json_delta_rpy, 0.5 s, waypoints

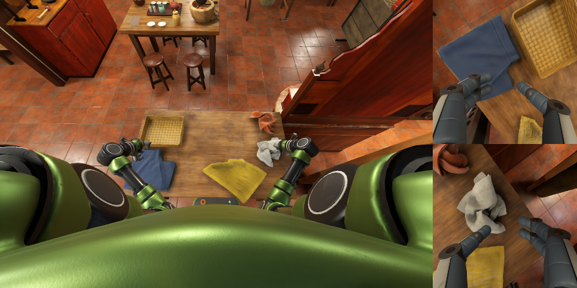R 415 -411 988, 15 -27 -95, -55 -82 15, 46, tips 0 -32 146, 12 31 147, -12 31 146. L 382 406 1052, 15 10 -98, 80 -59 7, 41, tips 0 29 145, 12 -29 146, -12 -29 146. Base. Head 0 66. Camera 92 0 1813, 41 0 -91, 0 -100 0

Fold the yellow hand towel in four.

{"right": {"position": {"x": 28.8, "y": 54.8, "z": -10.0}, "rotation": {"roll": -13.4, "pitch": 5.6, "yaw": 32.7}, "thumb": {"thumb_x": 0.0, "thumb_y": -0.5, "thumb_z": -0.2}, "index": {"index_x": 0.0, "index_y": 0.1, "index_z": 0.1}, "middle": {"middle_x": 0.0, "middle_y": 0.0, "middle_z": 0.1}}, "left": {"position": {"x": 5.1, "y": -66.4, "z": -18.5}, "rotation": {"roll": -1.2, "pitch": 1.7, "yaw": -10.3}, "grip": 0.36, "thumb": {"thumb_x": 0.0, "thumb_y": 2.7, "thumb_z": 0.5}, "index": {"index_x": 0.0, "index_y": -1.7, "index_z": 0.4}, "middle": {"middle_x": 0.0, "middle_y": -1.7, "middle_z": 0.4}}, "base": {"forward": 0.1, "left": -0.1, "turn_left": 0.0}, "head": {"pan": 0.1, "tilt": 0.0}}
